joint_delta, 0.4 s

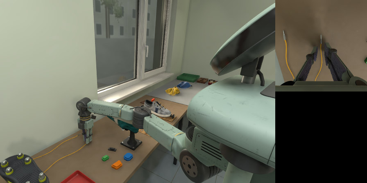R joints 14 89 -87 48 -93 91 103, 905 112 795, 0 0 -100, -94 -34 0, 21. Torso joints 618. Base. Camera 58 467 1439, 69 -64 -33, -67 -74 3

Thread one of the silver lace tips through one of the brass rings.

R502493497497498493476497
